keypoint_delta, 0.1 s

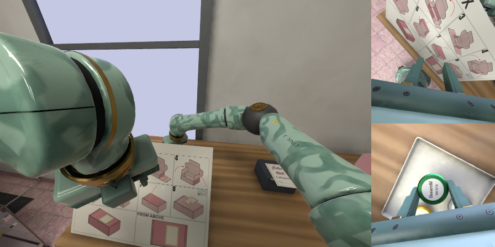R -67 423 529, -19 93 32, 86 0 51, 57. L -109 221 165, -11 92 38, 87 -10 48, 40. Base. Camera 483, 0 44 90, 100 0 0

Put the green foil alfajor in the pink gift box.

R501486499504501501496500497 L500500500 B500500500
